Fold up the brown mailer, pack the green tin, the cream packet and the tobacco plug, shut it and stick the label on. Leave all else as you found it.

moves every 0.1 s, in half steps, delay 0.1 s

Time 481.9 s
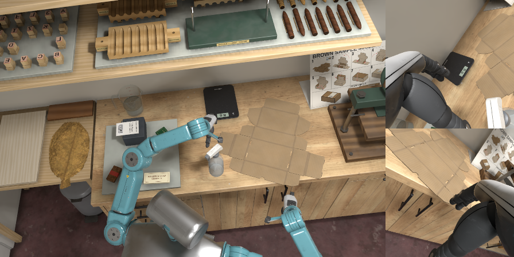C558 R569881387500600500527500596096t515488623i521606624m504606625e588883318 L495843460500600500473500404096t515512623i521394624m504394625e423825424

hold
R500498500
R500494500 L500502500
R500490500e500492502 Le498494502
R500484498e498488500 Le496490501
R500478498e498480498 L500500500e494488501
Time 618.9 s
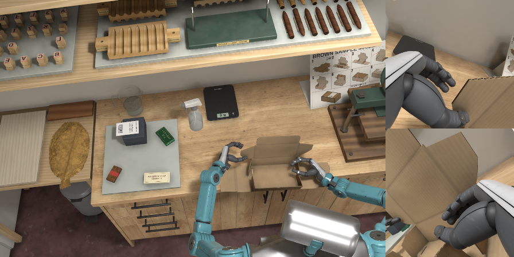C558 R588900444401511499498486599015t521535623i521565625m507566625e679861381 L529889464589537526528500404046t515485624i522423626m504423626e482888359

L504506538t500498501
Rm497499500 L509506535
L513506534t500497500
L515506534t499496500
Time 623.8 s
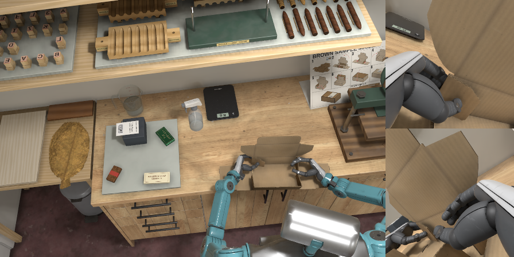C558 R587900444401511499498486599015t521535623i521565625m507565625e679861381 L547909458590537522524500403002t516459620i521444623m504441623e493894354

L502502511t501488496i499516493m500506498
L504502511i499516494m500506499
L504502511t501485495i500516494m500506499
Lt502484494m500505498
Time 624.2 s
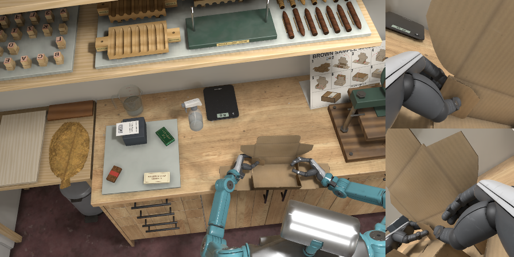C558 R587900444401511499498486599016t521535623i521565625m507566625e679861381 L546909459590537522524500403002t515461621i520446624m504443624e493894355

hold
hold
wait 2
L505502503500498500500
L504502501500496500500
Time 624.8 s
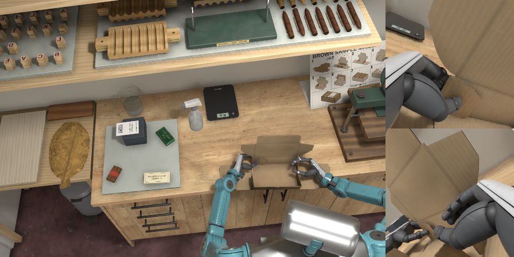C558 R587900444401511499498486599015t521535623i521565625m507566625e679861381 L546909459590537522524500403001t516461622i523446624m504444624e493894355

L503502495500494500500t500484493i497514493m501506497
L502502490500492500500
L501504486500490500500
L499502485500490500500e503512474
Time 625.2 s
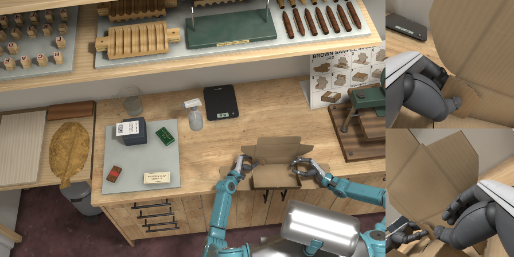C558 R587900444401511499498486599015t521535623i521565625m507565625e679861381 L546909458589537527529500404001t516461621i523446624m505443624e495896351

L499502487500492500500t500486494i497515493m500507496e497508477
L498502491500494500500e495504485
L498502498500494500500e496502489
Lt501483494i499518493m500510496e497502495
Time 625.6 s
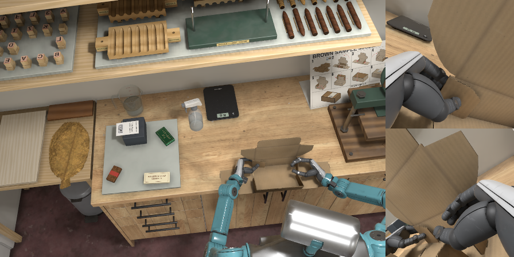C558 R587900443401511499498486599016t521534623i521565625m507565625e679861381 L546909455587537532534500406002t515461621i520446624m505443624e494897347

hold
hold
L500502502t500481492i495515492
hold
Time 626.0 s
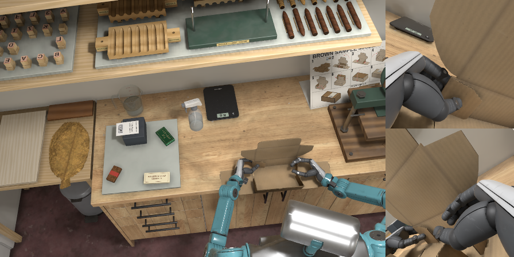C558 R587900443401511499498486599015t521534623i521565625m507565625e679862381 L546909455587537533535500406001t516463622i525448625m505445624e494898347

hold
L497506503498500502500
hold
L501502504500500500500
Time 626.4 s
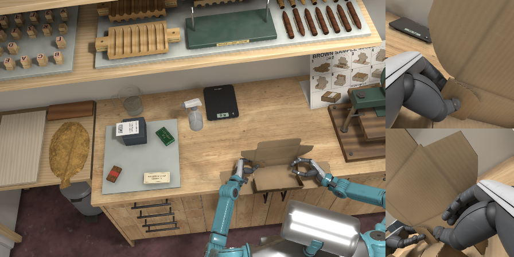C558 R587900443401510499498486599016t521534623i521565625m507565625e679862381 L546908455587537532535500406001t513462622i517447624m505445624e494897347

hold
hold
L499504504t504481493i503517492m500509495
Lt503488496i503513495m500506497
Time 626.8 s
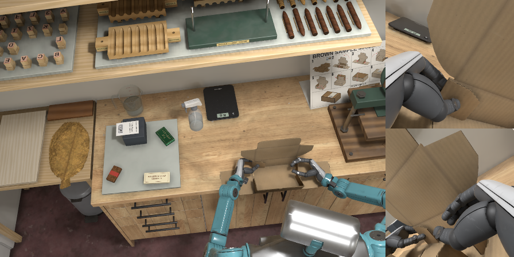C558 R587900443401511499498486599016t521534623i521565625m507565625e679862381 L546908455587537532535501406001t513462622i517447624m505445624e494897347

Lt500497499i501503499m500501499
Lt499500500i499499500m500499500
Lt499501500i498498500m500499500
Lt500502500i498498500m500498500
Lt500502500i499498500m500498500
Lt500508500i499491500m500492500
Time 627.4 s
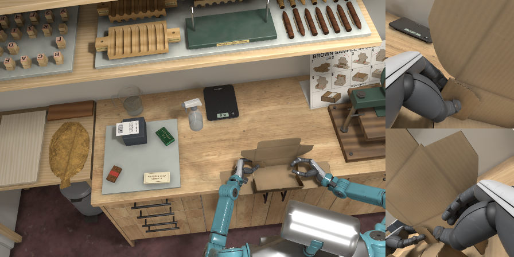C558 R587900443401511499498486599016t521534623i521565625m507565625e679862381 L546908455587537533535501406007t513465623i517444625m505442624e494897347

Lt501516501i501486500m500488500
Lt503523501i501486500m500484501
Lt503521501i503487501m500490501
Lt503515500i502491501m500493501
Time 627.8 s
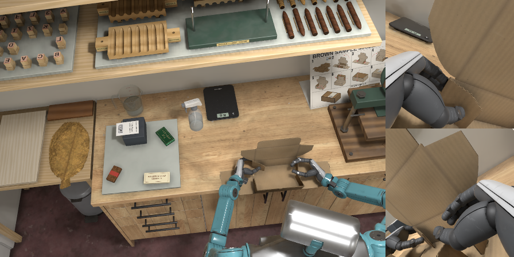C558 R587900443401511499498486599016t521534623i521565625m507565625e679862381 L546908455587537533535501406040t514484624i517430625m504428625e494897347

Li503495500m500497500
Lt501499500i502498500
Lt499493501
Lt499491501
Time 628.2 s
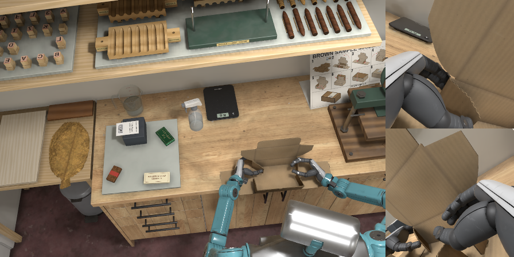C558 R587900443401511499498486599016t521534623i521565625m507565625e679862381 L546908455587537533535501406054t516493624i521423625m504423625e494897347

Lt499491500
hold
Lt500495500
hold
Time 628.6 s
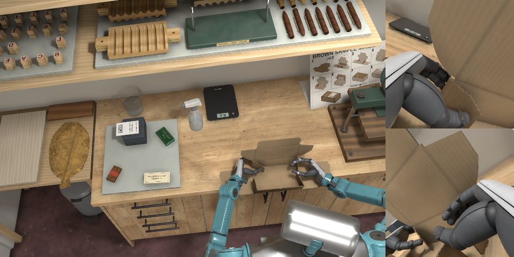C558 R587900443401511499498486599016t521534623i521565625m507565625e679862381 L546908455587537533535501406046t515484624i521423626m504423625e494897347

L501504506
L498506508498500502500
L495506505t500499500
L489504502
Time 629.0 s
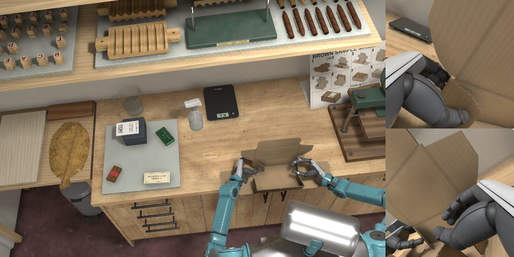C558 R587900443401511499498486599016t521534623i521565625m507565625e679862381 L546909455587538532535500406044t515483625i521423626m504423625e494897348

L484504501t500500499
L478502499t500501499
L469502500
L464502498t500501500
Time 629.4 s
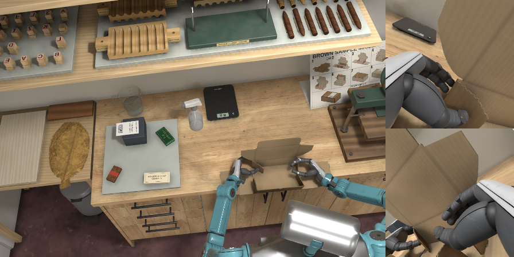C558 R587900443401511499498486599016t521534623i521565625m507565625e679862381 L542909455587538532535500406045t515483624i521423626m504423625e490897346

L456502497
L449498489
L440484473t500499501
L444468457499502504500t500496500i500504500m500504500
